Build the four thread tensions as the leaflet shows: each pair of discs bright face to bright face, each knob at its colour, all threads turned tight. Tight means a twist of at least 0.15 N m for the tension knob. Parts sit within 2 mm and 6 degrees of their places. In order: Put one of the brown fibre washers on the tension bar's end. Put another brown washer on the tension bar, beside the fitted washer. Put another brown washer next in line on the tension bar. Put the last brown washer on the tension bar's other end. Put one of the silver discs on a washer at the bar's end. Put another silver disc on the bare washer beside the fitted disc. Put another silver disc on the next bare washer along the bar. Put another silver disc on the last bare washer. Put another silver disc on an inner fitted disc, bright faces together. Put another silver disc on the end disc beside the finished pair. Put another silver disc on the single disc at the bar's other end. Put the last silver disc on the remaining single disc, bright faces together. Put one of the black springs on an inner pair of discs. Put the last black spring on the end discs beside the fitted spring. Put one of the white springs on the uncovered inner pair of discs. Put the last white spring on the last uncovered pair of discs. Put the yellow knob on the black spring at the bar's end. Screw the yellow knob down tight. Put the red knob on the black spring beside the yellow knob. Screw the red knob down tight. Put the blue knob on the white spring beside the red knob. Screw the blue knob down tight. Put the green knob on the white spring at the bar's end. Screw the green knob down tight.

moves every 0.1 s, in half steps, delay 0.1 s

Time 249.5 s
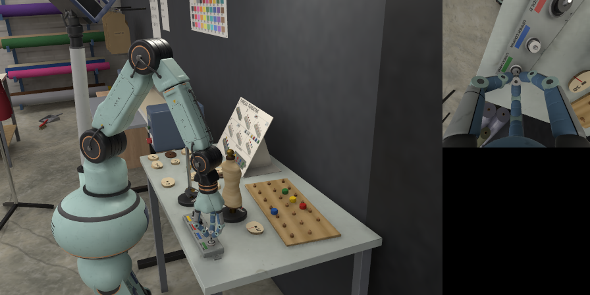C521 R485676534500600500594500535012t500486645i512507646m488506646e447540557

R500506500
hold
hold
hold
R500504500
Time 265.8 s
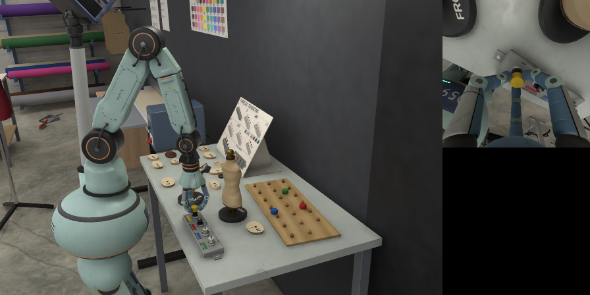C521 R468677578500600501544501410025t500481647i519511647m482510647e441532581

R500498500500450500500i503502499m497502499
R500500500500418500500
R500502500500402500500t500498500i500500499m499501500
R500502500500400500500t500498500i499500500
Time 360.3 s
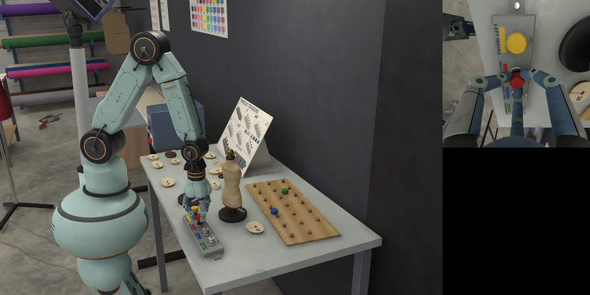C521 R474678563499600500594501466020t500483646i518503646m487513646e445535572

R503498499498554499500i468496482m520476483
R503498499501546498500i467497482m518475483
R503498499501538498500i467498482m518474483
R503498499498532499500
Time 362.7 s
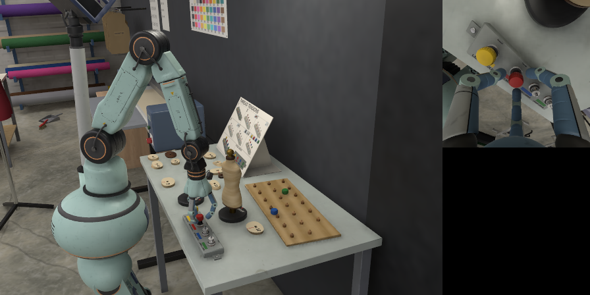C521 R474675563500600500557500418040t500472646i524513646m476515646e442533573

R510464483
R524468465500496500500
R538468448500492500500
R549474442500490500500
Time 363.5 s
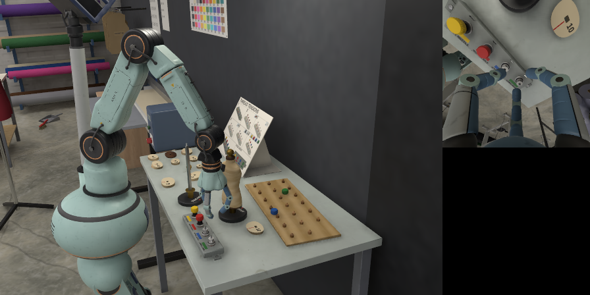C521 R491664546500600501567501426040t500472646i524514646m476515646e443535566

R577496482498476499500
R579500494500470500500
R587502505500466500500
R592504520500460500500
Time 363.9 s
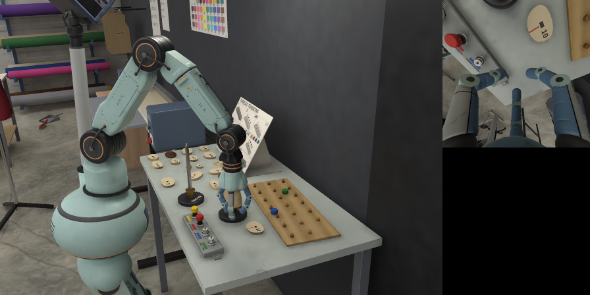C521 R509663543499600500581501441040t500472646i524514646m476515646e453542565

R595504535499452497500
R597504552499442497500
R591502563501436498500
R580502573501434498500
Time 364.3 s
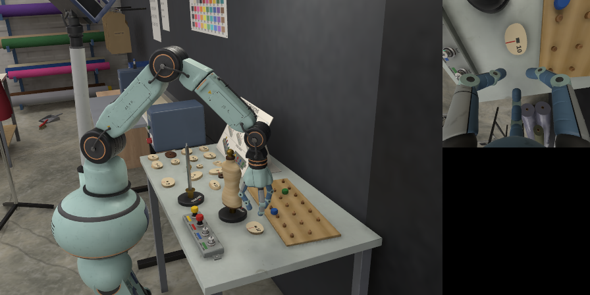C521 R532663554499600500598501482040t500472646i524514646m476515646e463551569

R564504578501438498500
R542510584501446498500
R527518586501454498500
R515528580500464500500
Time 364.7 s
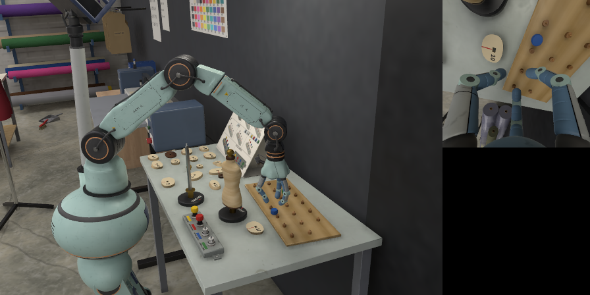C521 R542666572500600500597500524040t500472646i524514646m476515646e469557578

R505534565500476500500
R499536546501486498500
R498534529501494498500
R498528515
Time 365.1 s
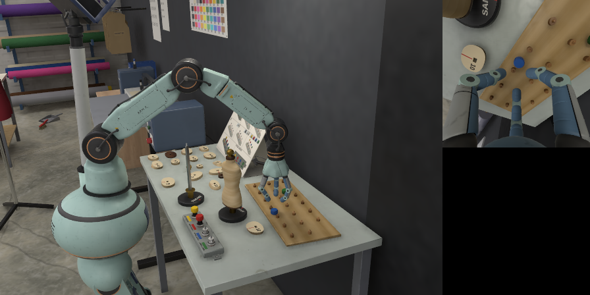C521 R542673583500600500593500536040t500472646i524514646m476515646e472560583

R500518504
R500510500
R500506500
hold
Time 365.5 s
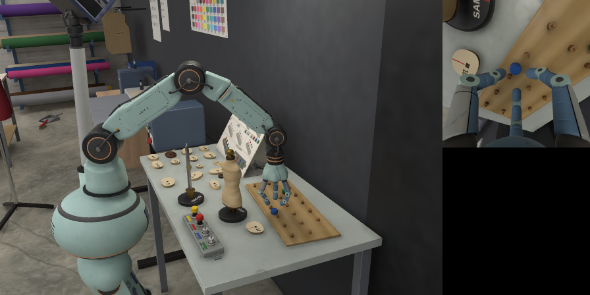C521 R542676583500600500593500536040t500472646i524514646m476515646e473562583

hold
hold
R498510499
R497522501
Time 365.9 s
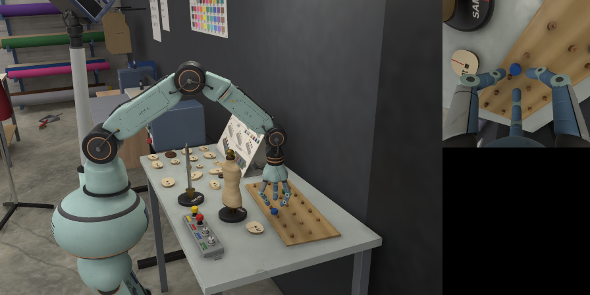C521 R542678583500600500593500536040t500472646i524514646m476515646e473562583

R497532501
R499534502
R500528500
R500520500
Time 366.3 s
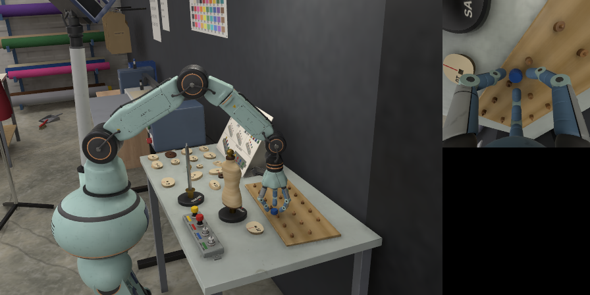C521 R542684584500600500593500536040t500472646i524514646m476515646e475566583

R500514500
R500508500
hold
hold
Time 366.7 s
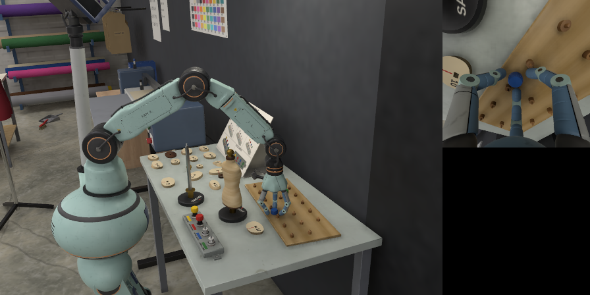C521 R542686584500600500593500536040t500472646i524514646m476515646e476567583

hold
Rt500504500i496498500m503497500
hold
Rt500504500
Rt500504500i496498500m503498500
Rt500504500i496498500m503498500
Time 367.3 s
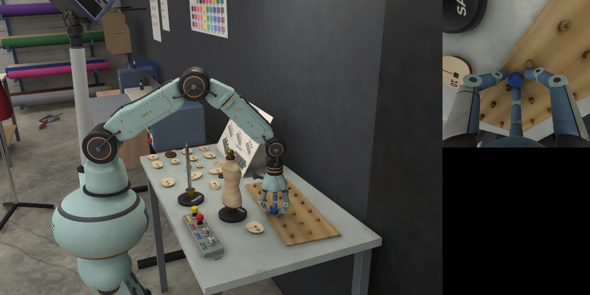C521 R542686584500600500593500536031t500477646i520511646m479512646e476567583

Rt500504500i496498500m503498500
Rt500504500i496498500m503498500
Rt500504500i496498500m503498500
Rt500501500i499499500m501500500
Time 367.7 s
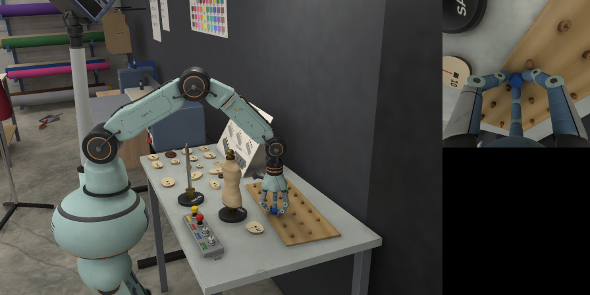C521 R542686584500600500593500536024t500481647i517510647m482510647e476567583

Rt500506497i492495495m508496496
Rt500512494i484491491m516491492
Rt500515492i480489488m520489488
Rm518489489
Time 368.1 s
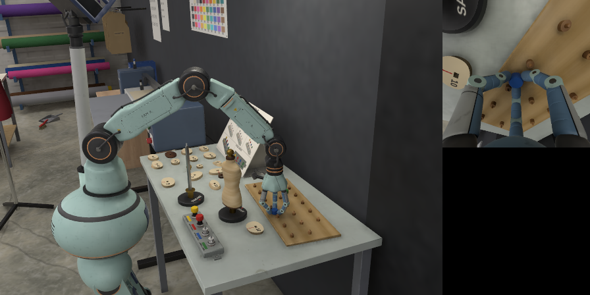C521 R542686584500600500593500536021t500482645i516509646m484510645e476567583

Rt500511495i484491491m515491492
Rt500509496i487493493m511492494
hold
hold
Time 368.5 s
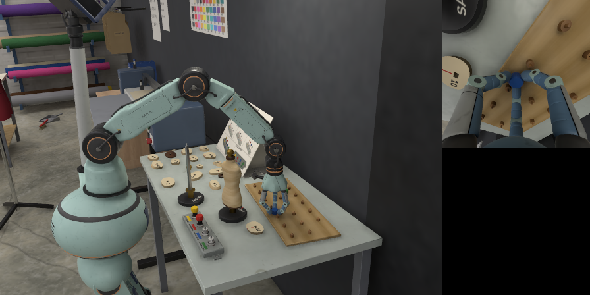C521 R542686584500600500593500536021t500482646i516509646m484509646e476567583

R500492500
R500482500
R501472498
R501464494500498500500
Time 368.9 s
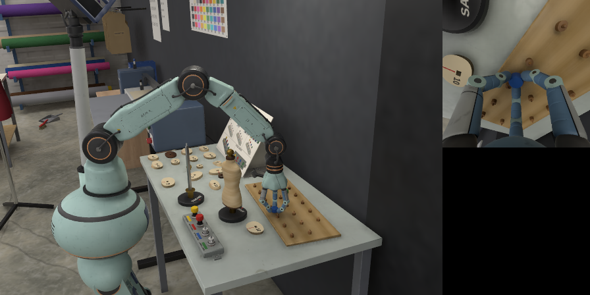C521 R542682583500600500593500536021t500482646i516509646m484509646e475565583

R508460477500494500500
R514458460500488500500
R517458441502480501500
R514458430500470500500
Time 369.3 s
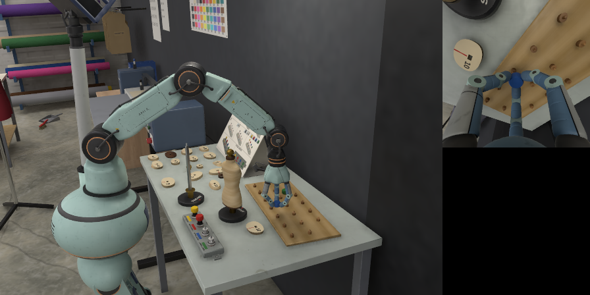C521 R544673576500600500590500544021t500482646i516509646m484509646e473562579

R500464431499462502500
R482472439499456502500t500511495i485492492m513491493
R462480446500448500500t500513494i483491490m515490491
R444484452500438500500t500514493i481490489m517489490
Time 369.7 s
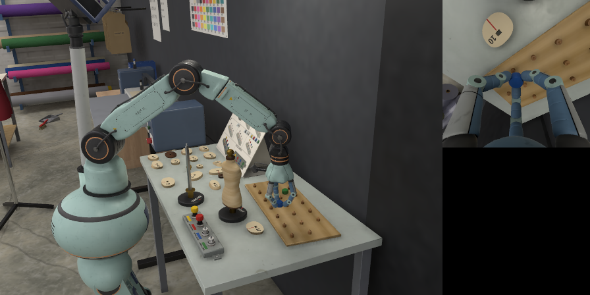C521 R541667562500600500570500571021t500482646i516509646m484509645e469557573

R430488461500430500500
R420492466500426500500
R421494474499426502500
R426494477499424502500
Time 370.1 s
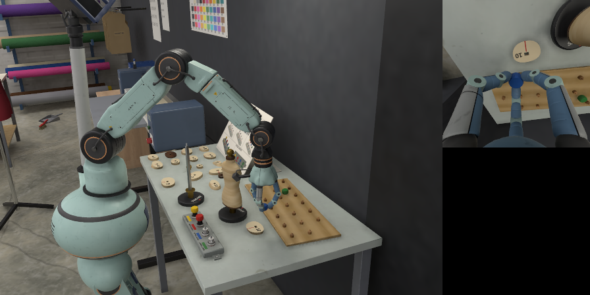C521 R523665553500600500517500599020t500482646i515509646m484509645e460547569

R437494481499424502500
R443494484499424502500
R442496485499424502500
R436498487500424500500
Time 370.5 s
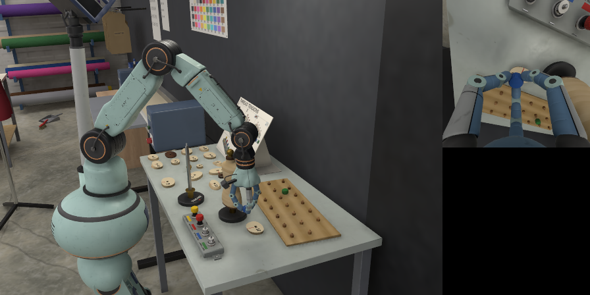C521 R510664550500600500461500592020t500482646i515509646m484509645e452541568

R423504491502436501500
R406512495501448503500
R407518498499464502500
R410520500500476500500
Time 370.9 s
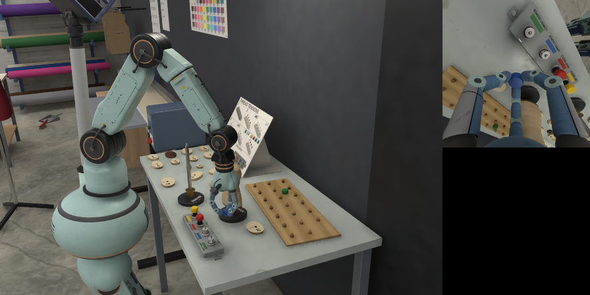C521 R490667548500600500432500573020t500482646i515509646m484509645e444535568

R428522501500486500500
R447522500499492502500t500509496i487494494m512492494
R465524501499496502500
R483520502
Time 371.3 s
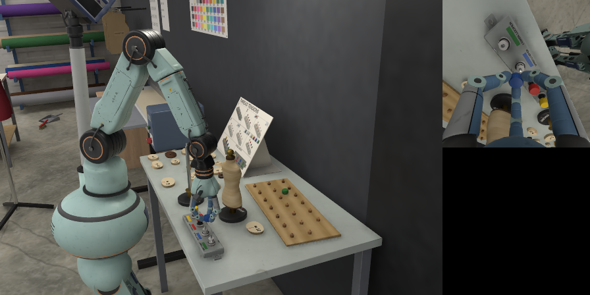C521 R480671548500600500428500569021t500482646i516509646m483509646e442534567

R496514500
R500510500
hold
R500502500
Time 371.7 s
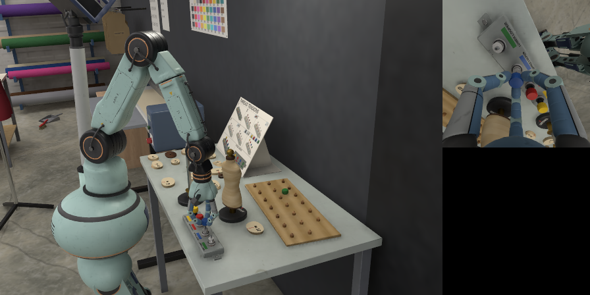C521 R480674548500600500428500569021t500482646i516509646m483509646e443535566

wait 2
R498504499
R498508499
R500510500
R500508500
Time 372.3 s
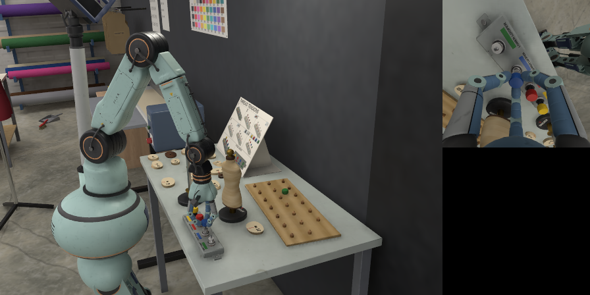C521 R480675548500600500428500569021t500482646i516509646m483509646e445536565

R500506500500498500500
R500506500
R500506500
R500504500
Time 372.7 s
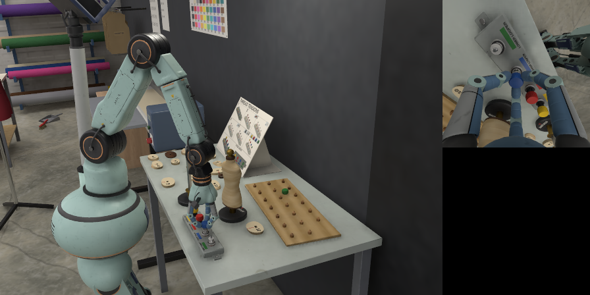C521 R480677548500600500427500568021t500482646i516509646m483509646e446536565

R500502500i488492493
R500502500
hold
Rt500510496i487492493m513492493
R500502500500508500500t500512494i484490491m516490491
R500502500500546500500t500514493i482489489m518489489
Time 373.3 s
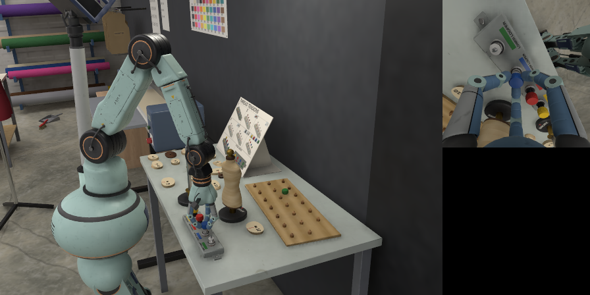C521 R480677548500600500428500569021t500482646i516509646m483509646e446537565

R500502500500586500500
R500502500500604500500i481491490
R500502500500610500500
R499500502500608500500
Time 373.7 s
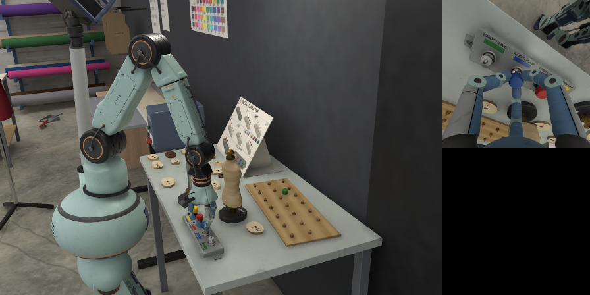C521 R480677548500600500483500599020t500482645i516508646m484510645e446537565

R499500502500608500500
R499502502500610500500
R499502502500610500500
R499502502500610500500
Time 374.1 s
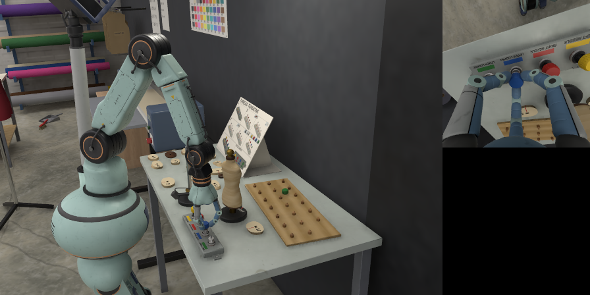C521 R479677548500600500568500573020t500482645i516508646m484509645e446537565

R499500502500610500500
R499500502500608500500
R499502502500610500500
R499502502500610500500
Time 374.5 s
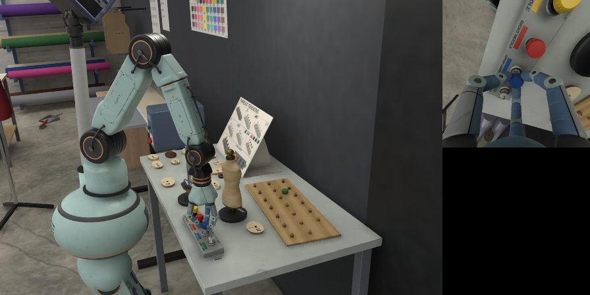C521 R480677548500600500599500511020t500482645i516509646m484510645e446537565

R501502503500610500500
R501502503500608500500
R502500501500608500500
R502500501500608500500m517487490
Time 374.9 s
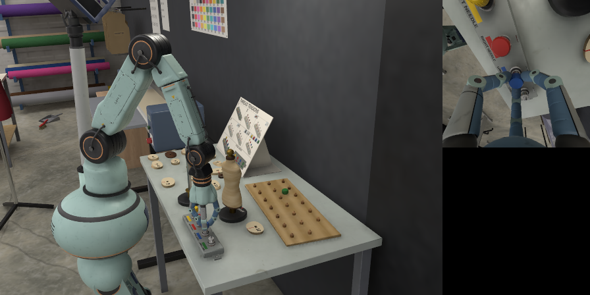C521 R480677549500600500568500427020t500482645i515509646m484510645e446537565

R502502501500610500500
R502502501500608500500
R500502500500610500500
R500502500498610499500
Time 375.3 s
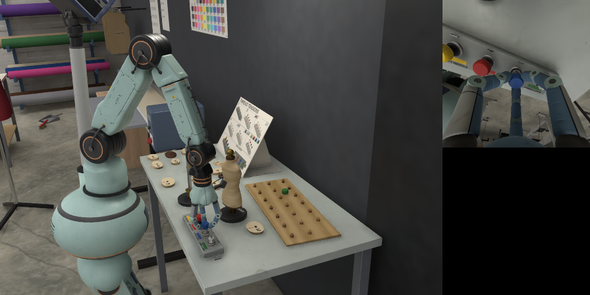C521 R480677548500600500493500400020t500482645i515509646m483509645e446537565

R502500501498608499500
R502500501500608500500
R500500500500608500500
R500498500500608500500
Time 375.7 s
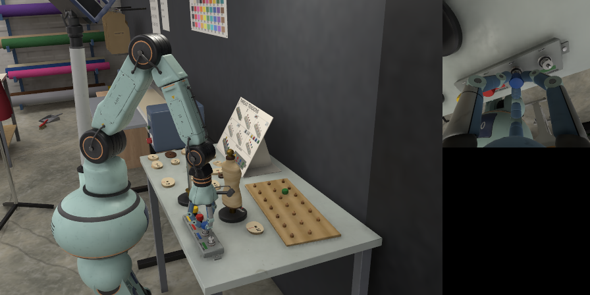C521 R480677548500600500423500437020t500482645i515509646m483509645e446537565

R500498500500610500500
R500496500498610499500
R500496500498602499500
R500496500500562500500
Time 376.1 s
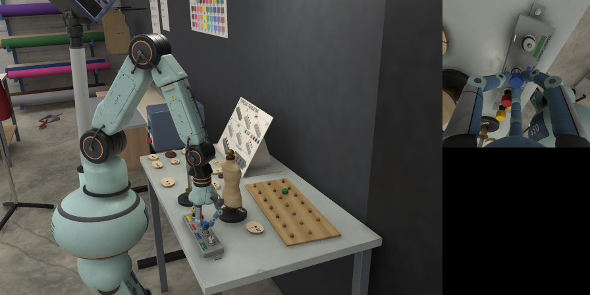C521 R480677548500600500400500503020t500482645i516509646m484509646e446537565

R500496500500524500500
hold
hold
R502496501500496500500t500510495i485493492m513491492
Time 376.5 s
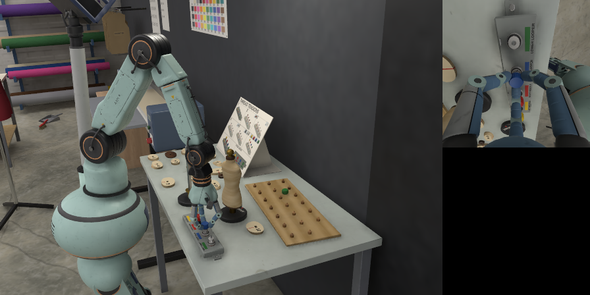C521 R480677548500600500403500522020t500482645i516509646m484509646e446536565

R502496501500494500500t500504499i495497498m505497498
R500496500500492500500t500499500i501500500m499500500
R500498500500482500500t500497500i502501500m497501500
R500498500500446500500
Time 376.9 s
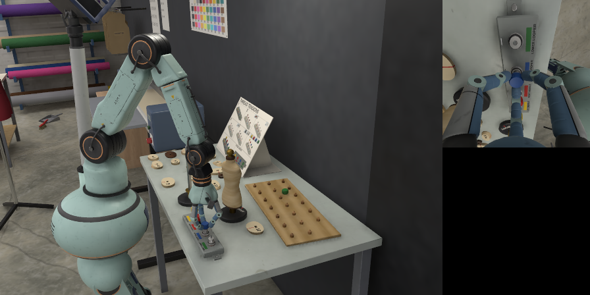C521 R480677548500600500401500514025t500480646i518510647m481510646e446536565

R500500500500412500500
R500500500502396501500
R500502500502390501500t500499500i502501500
R500502500500392500500m500501500
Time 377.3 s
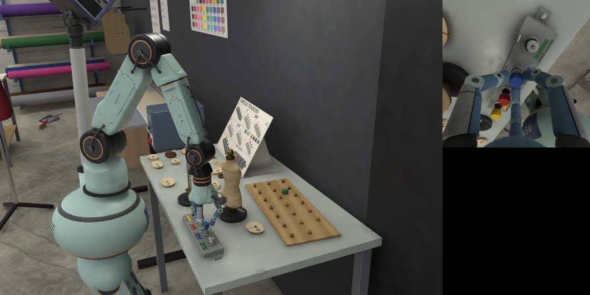C521 R480676548500600500417500445027t500479646i518511646m480510646e446536565

R500500500500392500500
R500500500500392500500t500499500
R500500500500392500500t500499501m499501501
R499502502502390501500t500499501
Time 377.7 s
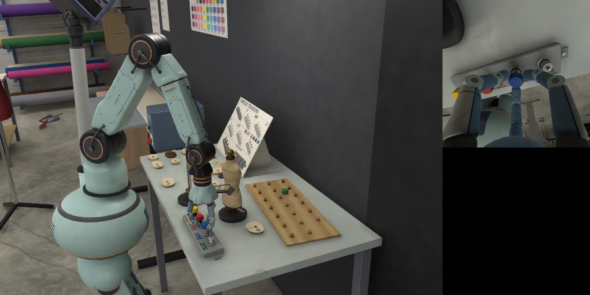C521 R480677548500600500482500402029t500477646i520511646m480511646e446536565

R500500500502390501500
R500500500500392500500t500499500i501501500
R500500500501392498500
R500502500502394501500
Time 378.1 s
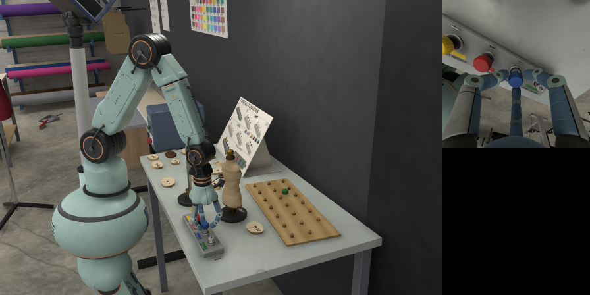C521 R480677548500600500559500419031t500476647i520512646m479512647e446536565

R500502500502390501500
R500500500500392500500
R500500500500390500500
R500500500500390500500
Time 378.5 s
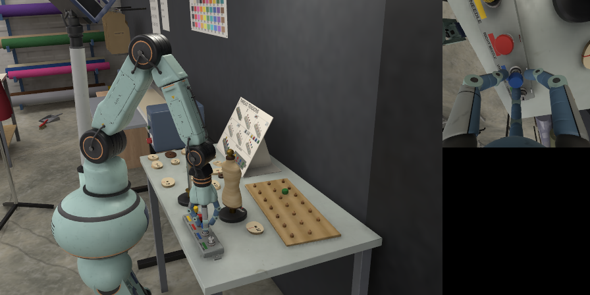C521 R480677548500600500599500489032t500476647i521512646m479512647e446537565

R500502500500394500500
R500502500500392500500
R500500500500392500500
R500500500500392500500
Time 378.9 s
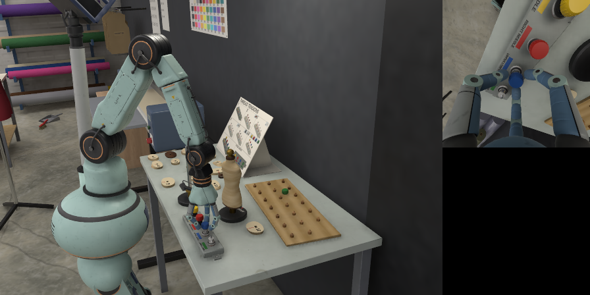C521 R480677548500600500583500556032t500476647i521512646m479512647e446537565

R499500502500392500500
R499502502500394500500
R500500500500394500500
R500500500500392500500
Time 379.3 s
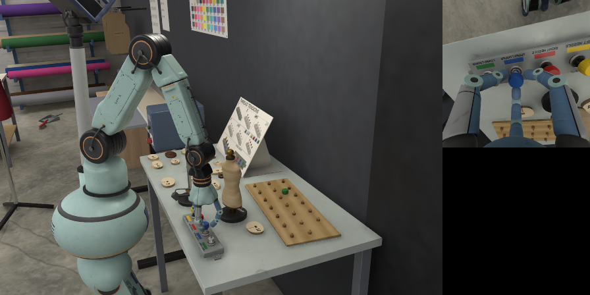C521 R480677548500600500506500600032t500476647i521512646m479512647e446537565

R500500500500392500500
R498502499500392500500
R500502500500402500500
R500500500500438500500
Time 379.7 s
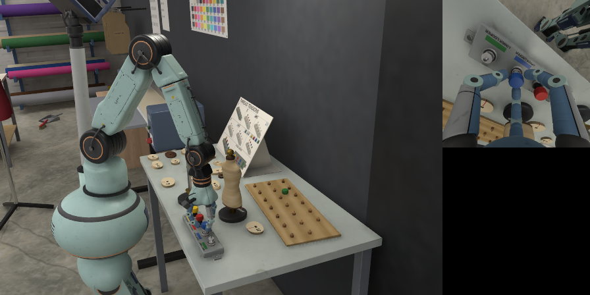C521 R480677548500600500440500580032t500476647i521512646m479512647e446537565

hold
hold
hold
R500500500500502500500t500505500i496497500m505497500
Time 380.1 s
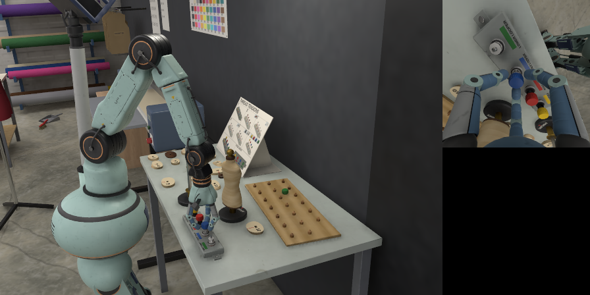C521 R480677548500600500426500568032t500476647i521512646m480512647e446537565

R500500500500504500500
R500500500500508500500t500505500m505497500
R500500500500518500500t500501500i496498500m505497500
R500500500500554500500t500503499i497498499m504497498
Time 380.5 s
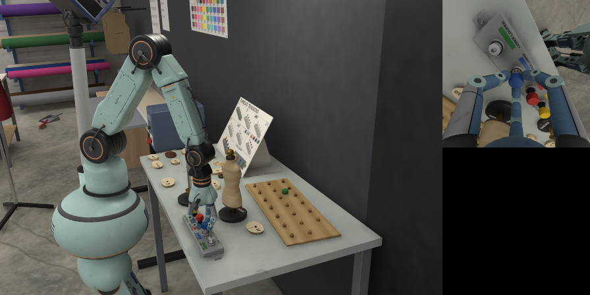C521 R480677548500600500432500573024t500480647i518510647m484510648e446537565

R500500500500588500500t500509496i489494495m511493494
R500502500500606500500t500515493i482491490m518489489
R500500500500610500500t500517492i480490488m520487487
R500500500499610502500t500516492
